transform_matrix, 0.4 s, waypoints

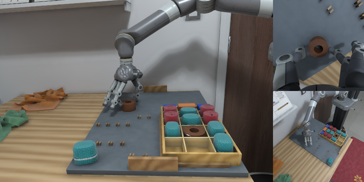R 777 26 66, 2 3 -100, 61 79 4, 65, tips 0 -45 176, 30 110 168, 0 43 178, -30 110 168. Camera 504 932 423, 23 -92 -31, -97 -22 -6
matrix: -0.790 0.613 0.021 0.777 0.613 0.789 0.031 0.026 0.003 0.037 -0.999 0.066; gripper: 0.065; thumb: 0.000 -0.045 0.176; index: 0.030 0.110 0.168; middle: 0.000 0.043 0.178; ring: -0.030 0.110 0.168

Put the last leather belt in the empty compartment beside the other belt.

matrix: -0.790 0.612 0.021 0.774 0.613 0.790 0.031 0.030 0.003 0.037 -0.999 0.104; gripper: 0.050; thumb: 0.000 -0.030 0.174; index: 0.030 0.099 0.175; middle: 0.000 0.021 0.174; ring: -0.030 0.099 0.175
